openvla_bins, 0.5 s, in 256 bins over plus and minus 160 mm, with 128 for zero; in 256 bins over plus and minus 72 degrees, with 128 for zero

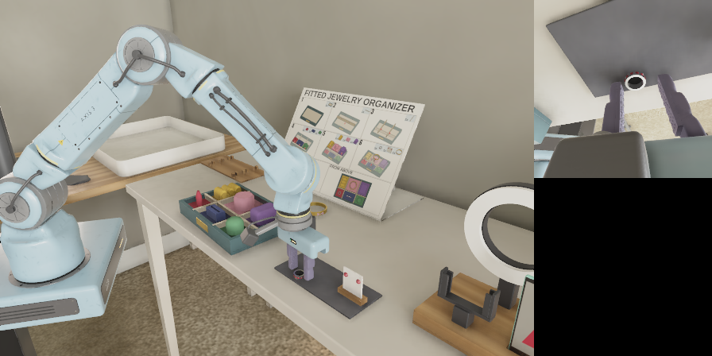R 55 169 788, 5 93 36, 58 27 -77, 36. Camera 481, -5 -93 -37

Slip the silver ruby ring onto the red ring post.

130 134 130 129 128 128 0
